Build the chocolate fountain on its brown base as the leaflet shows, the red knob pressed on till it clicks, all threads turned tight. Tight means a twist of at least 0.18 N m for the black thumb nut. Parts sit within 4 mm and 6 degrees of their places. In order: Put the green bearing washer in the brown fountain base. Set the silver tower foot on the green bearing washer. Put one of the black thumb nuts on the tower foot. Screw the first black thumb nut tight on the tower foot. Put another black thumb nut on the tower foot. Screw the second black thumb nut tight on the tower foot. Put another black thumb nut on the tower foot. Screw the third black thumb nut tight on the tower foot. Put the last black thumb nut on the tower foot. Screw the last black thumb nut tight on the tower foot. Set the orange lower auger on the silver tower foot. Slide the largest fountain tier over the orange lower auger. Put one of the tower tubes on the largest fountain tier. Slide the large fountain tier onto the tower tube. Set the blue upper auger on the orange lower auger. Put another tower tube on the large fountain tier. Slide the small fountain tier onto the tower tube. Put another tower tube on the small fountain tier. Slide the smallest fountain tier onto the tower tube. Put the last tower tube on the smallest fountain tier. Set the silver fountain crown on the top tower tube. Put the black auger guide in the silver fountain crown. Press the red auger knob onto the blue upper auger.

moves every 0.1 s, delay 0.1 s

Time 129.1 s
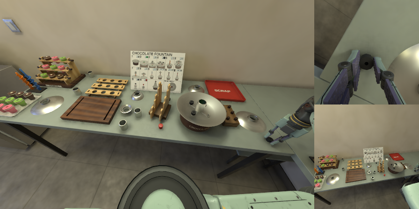C545 R651630318500600500454500589023e592573249

hold
R500490500
R499479501500499500500
R495472502500494499500
R491469504500489499500
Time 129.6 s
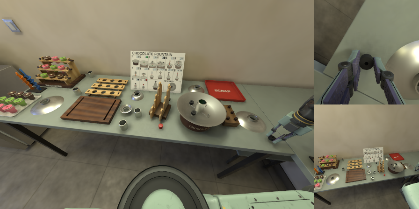C545 R651625318500600500454500589023e592571249

R483464506501485499500
R475462509501483499500
R469463511501482499500e498487493
R465465513501482499500e497487493
R461470514501483500500e497487495
